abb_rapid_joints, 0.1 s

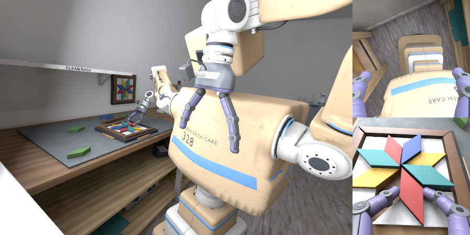R joints 35 126 -140 84 77 49 -173, 61 -628 823, 67 22 -71, 32 -95 0, 34, tips 0 -25 146, 0 25 147. L joints 162 13 -91 109 -74 65 -75, 227 97 1032, 0 0 -100, -1 -100 0, 126, tips 0 75 146, 0 -74 147. Torso joints 318. Base. Camera 504 311 1145, -64 -73 -24, -77 63 11
T_ROB_R: MoveAbsJ [35.0,126.0,-140.3,84.0,77.2,48.8,-172.8], vmax, fine, tool0;
T_ROB_R: g_MoveTo 33.6;
T_ROB_R: Set_thumb [0.0,-25.4,145.7];
T_ROB_R: Set_index [0.0,24.8,146.5];
T_ROB_L: MoveAbsJ [161.7,12.8,-91.2,109.4,-74.3,64.9,-74.6], vmax, fine, tool0;
T_ROB_L: g_MoveTo 126.1;
T_ROB_L: Set_thumb [0.0,74.6,146.0];
T_ROB_L: Set_index [0.0,-74.0,146.6];
Set_torso [317.9];
Set_base [0.0,0.0,0.0];

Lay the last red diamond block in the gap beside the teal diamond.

T_ROB_R: MoveAbsJ [34.6,126.3,-140.0,84.2,77.2,48.9,-172.7], vmax, fine, tool0;
T_ROB_R: g_MoveTo 31.7;
T_ROB_R: Set_thumb [0.0,-25.9,145.7];
T_ROB_R: Set_index [0.0,25.3,146.5];
Set_base [-0.1,0.2,0.0];
